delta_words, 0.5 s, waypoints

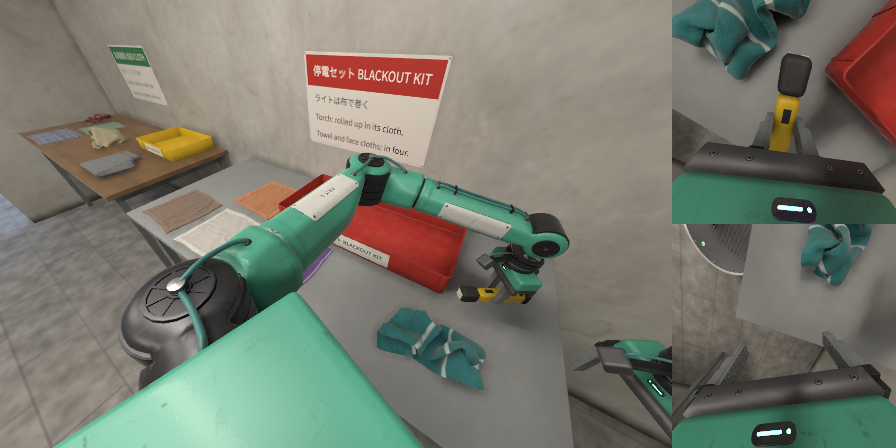R 429 450 82, 0 100 0, 5 0 100, 110. L 412 518 332, 1 100 1, 4 -1 100, 29. Base. Head 50 40. Camera 651, 0 64 77, 100 0 0

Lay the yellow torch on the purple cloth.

R left 22 down 50 near 64 cw 32 L left 54 down 2 near 93 cw 32 close 6 B500500500
